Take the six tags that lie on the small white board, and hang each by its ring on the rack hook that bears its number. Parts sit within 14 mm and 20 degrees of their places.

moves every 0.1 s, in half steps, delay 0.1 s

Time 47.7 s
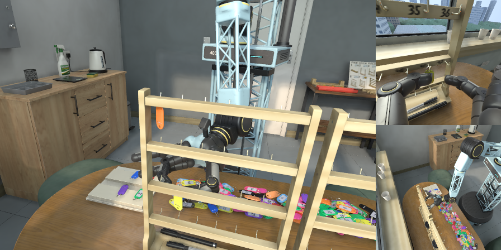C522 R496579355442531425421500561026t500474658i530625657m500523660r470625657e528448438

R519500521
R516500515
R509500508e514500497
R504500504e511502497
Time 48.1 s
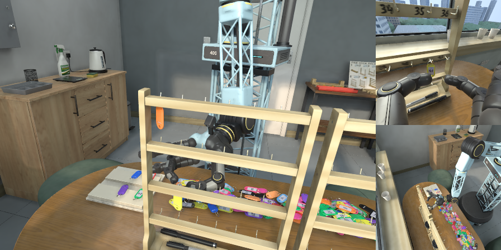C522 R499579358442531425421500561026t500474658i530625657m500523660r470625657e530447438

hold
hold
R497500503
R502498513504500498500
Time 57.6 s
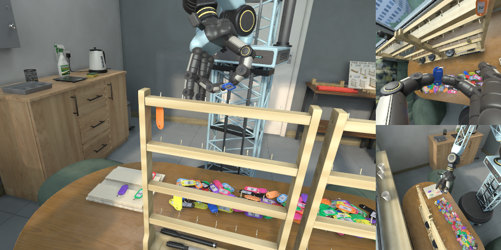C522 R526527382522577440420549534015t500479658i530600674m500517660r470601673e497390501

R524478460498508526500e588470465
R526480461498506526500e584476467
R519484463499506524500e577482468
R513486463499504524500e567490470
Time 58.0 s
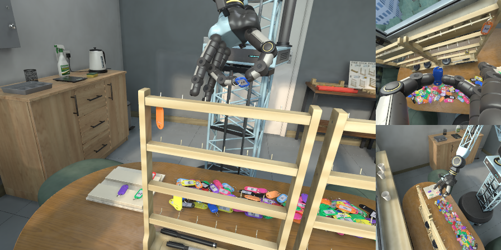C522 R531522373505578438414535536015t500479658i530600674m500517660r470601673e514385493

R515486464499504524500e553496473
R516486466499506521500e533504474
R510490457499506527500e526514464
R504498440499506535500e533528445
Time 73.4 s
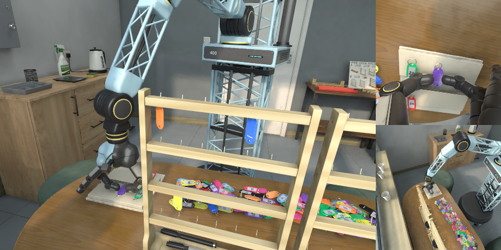C522 R452616397500600500401500512015t500478657i530619662m500517659r470619662e496454450

R501460501500500497500t500503499i500492506
R502438504500500494500i500492505r500496503
R507424515502500483500i500492505r500495503
R518414528505500469500
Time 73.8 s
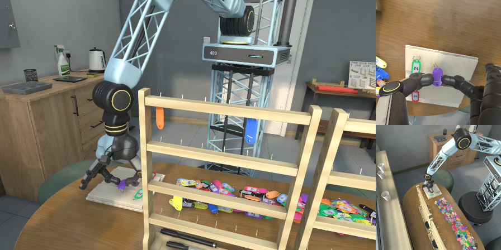C522 R453606398503600500401503512015t500478658i530609669m500517659r470612667e494444454

R526412539506500453500i500493504r500497502e424460571
R534414546507500443500r500496502
R541422547507500438500
R548432546507500435500
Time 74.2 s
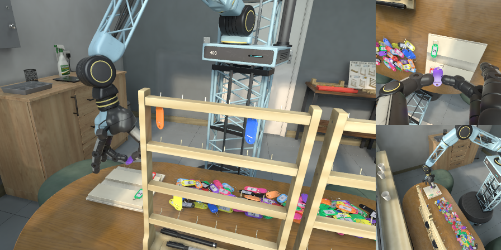C522 R462586408541591504409540513015t500478658i530601673m500517659r470605671e479438468

R553444545507500435500i500498501r500496502
R555452544507500435500
R558456544507500435500i500499500r500496502
R558458544508500433500
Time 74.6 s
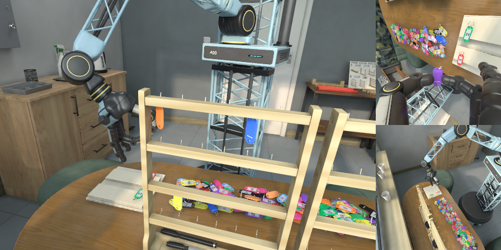C522 R472575417572569508431571515015t500478658i530600674m500517659r470602673e467446477

R556460545508500433500
R558460544507500435500
R558462544507500438500
R553466540507500443500
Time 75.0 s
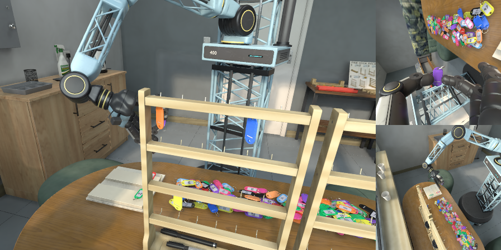C522 R486566426595530510468593519015t500478658i530600674m500517659r470600674e458458483

R540474530505500455500
R529482519503500467500
R517490511502500480500
R507496504
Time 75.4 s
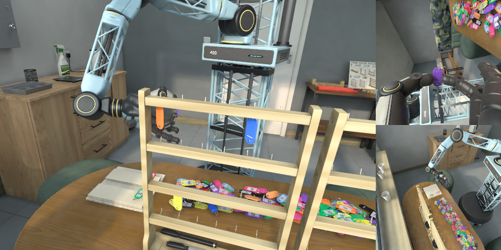C522 R493560432599502511495597523015t500478658i530600674m500517659r470600674e454466485

hold
hold
hold
R507500493499500504500
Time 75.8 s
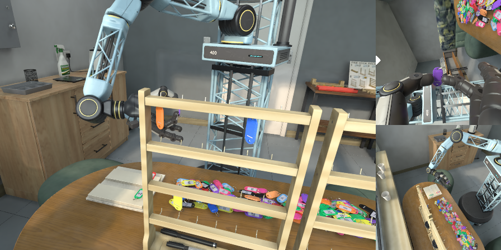C522 R494560432599500511497597523015t500478658i530600674m500517660r470600674e454466485

R515500481497502511500
R530500462495504520500
R542500444494506530500
R553498429490508540500
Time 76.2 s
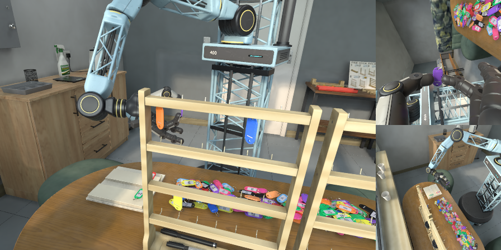C522 R498560426599511509488597520015t500478658i530600674m500517660r470600674e458459482

R562498421488510547500
R566498416488512550500
R566498416487514551500
R564498418486518553500
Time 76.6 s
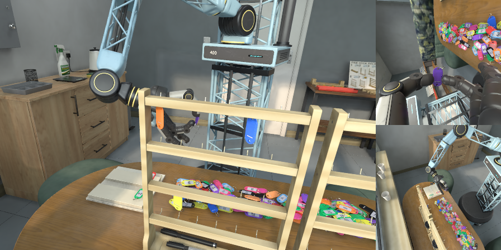C522 R511561409591542500458590514015t500478658i530600674m500517659r470600674e472438475

R563498419486520553500
R563498422484522551500
R563500425483522553500
R559500429481524551500
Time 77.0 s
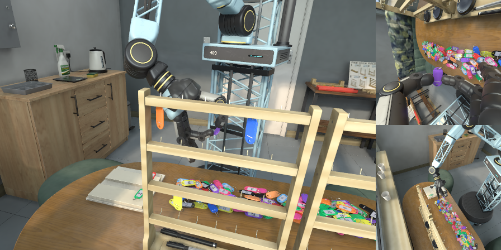C522 R525562391568571483430571513015t500478658i530600674m500517659r470600674e490419471

R558500434483526550500
R554502438483528547500
R552502442481528546500
R548504446481528546500
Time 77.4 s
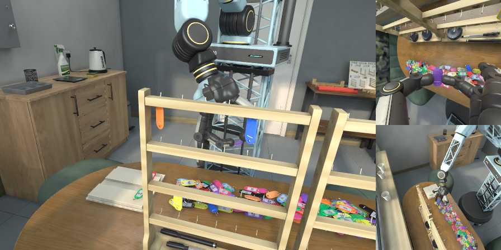C522 R536563376536586463413545520015t500478658i530600674m500517659r470600674e508409468

R544504448481528546500
R538506445481528543500e587504461
R528508444480528544500e582520454
R514512444481528543500e582532448
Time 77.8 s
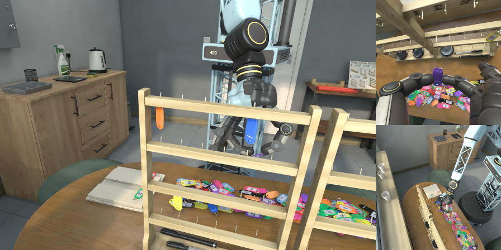C522 R544563364501585448408521533015t500478658i530600674m500517659r470600674e526409460

R506512445481526540500e585542446
R499510455485520533500e572540456
R498508470489514523500
R495504485493510513500
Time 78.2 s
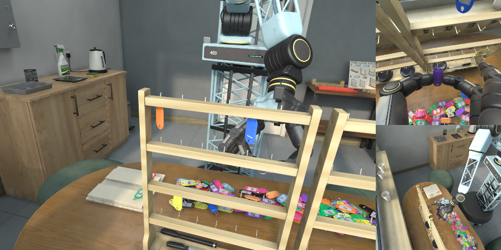C522 R544565353470575441412502547015t500478658i530600674m500517660r470600674e540417451

R497502494
hold
hold
R499502499
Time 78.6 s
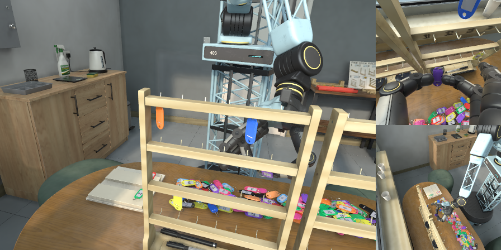C522 R544565352467573440413500549015t500478658i530600674m500517660r470600674e542418450

R498504487
R497508475
R495512462
R493514458
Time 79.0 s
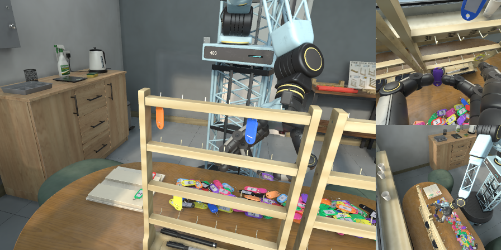C522 R543567349467573441413500549015t500478658i530600674m500517660r470600674e542421448

R495516468
R498518484
R501516499
R504514507
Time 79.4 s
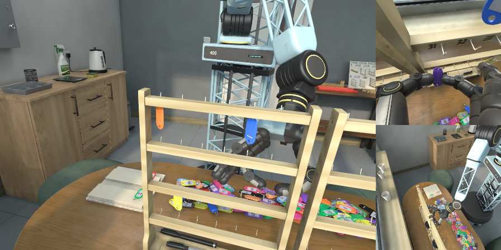C522 R542570343467573441413500549015t500478658i530600674m500517660r470600674e542426445

R507514513499498501500
R507514513
R502516510490500504500
R496518507483500509500
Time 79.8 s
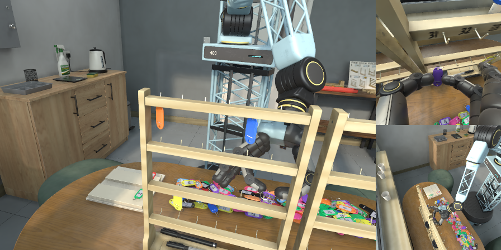C522 R544573345466572439412500548015t500478658i530600674m500517660r470600674e542428444

R496520504478498512500
R493520502475498515500
R491518497473498513500
R487518493473498513500
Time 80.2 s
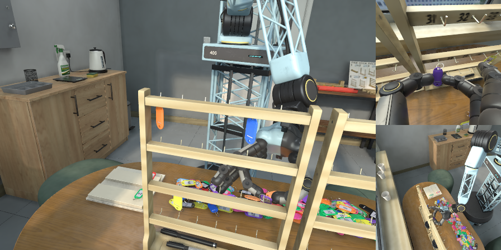C522 R542577345461558429412500547015t500478658i530600674m500517660r470600674e542436440

R487516490473498513500
R488514492473498513500
R491512492478498512500
R491510495483498509500
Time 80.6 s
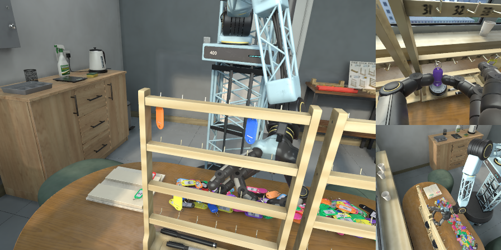C522 R540580343458541419411500546015t500478658i530600674m500517660r470600674e543447436

R494506497489500506500
hold
hold
hold
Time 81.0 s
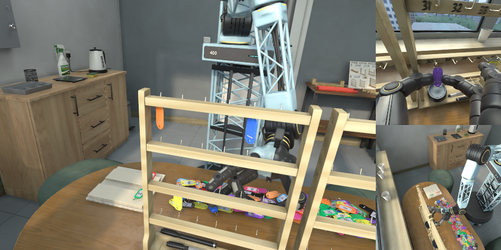C522 R539581342457534416411500546015t500478658i530600674m500517660r470600674e544451435

hold
hold
hold
Rm500496499
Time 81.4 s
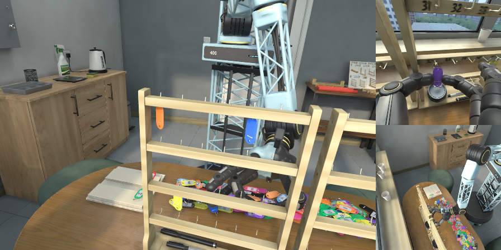C522 R539581342457534416411500546015t500478658i530600674m500517660r470600674e544451435

Rt500502499m500498499
Rt500499500m500500499
Rm500501500
hold
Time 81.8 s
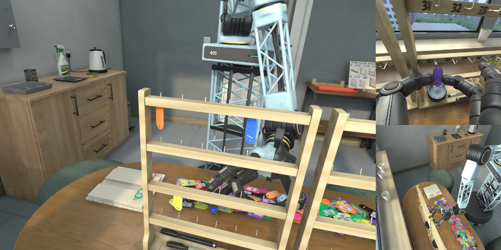C522 R539581342457534416411500546015t500478658i530600674m500517659r470600674e544451435

Rt500498500i500505498m500503500r500504498
Rt500496500i500513492m500506500r500514491
Ri500516490r500516490
Ri500516489m500504501r500516489
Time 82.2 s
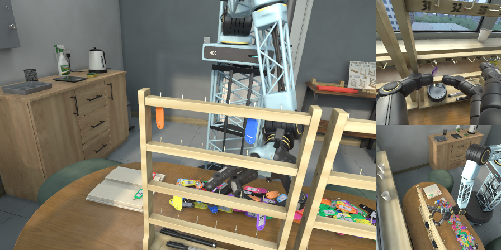C522 R539581342457534416411500546021t500476658i530607670m500521659r470608669e544451435

Ri500512492r500512491
Ri500509493r500508493
R501498501r500505495
R504498501r500503497
